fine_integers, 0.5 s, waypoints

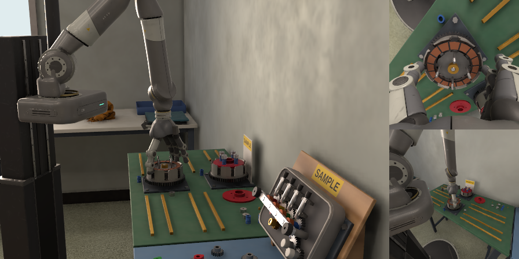R 365 198 87, 1 1 -100, 30 95 1, 133, tips 0 -82 176, 30 99 175, 0 75 178, -30 95 176. Base. Camera 1012 -1365 594, -31 93 -22, 95 32 -1
36515,19816,8665,4750,30974,134,13341,0,-8163,17566,3034,9895,17510,0,7508,17815,-3034,9451,17640,0,0,0

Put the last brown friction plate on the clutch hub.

36562,19860,8040,4735,30956,151,11859,0,-7669,17701,3034,9884,17517,0,6724,17959,-3034,9416,17655,-1,0,0
